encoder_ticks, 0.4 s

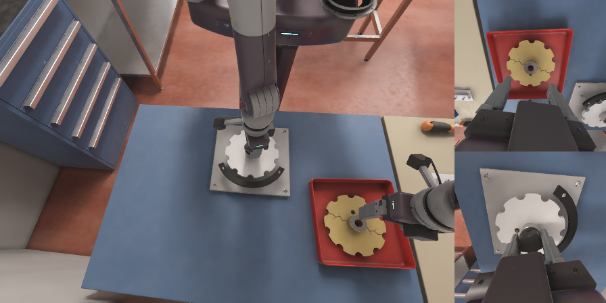R joints -35 40 36 81 0 22 -80, 391 40 945, 0 0 -100, 92 40 0, 45. L joints 21 51 19 68 0 41 -21, 520 366 993, 0 0 -100, 0 -100 0, 76. Torso joints 857. Base. Camera 649 60 1498, -37 -15 -92, -25 97 -6
1655,2500,2463,2975,2052,2300,1143,45,2286,2631,2268,2825,2047,2511,1811,76,857,0,0,2048

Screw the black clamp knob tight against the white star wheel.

1655,2500,2462,2976,2050,2299,1701,35,2286,2630,2269,2826,2047,2510,1811,76,857,0,0,2048
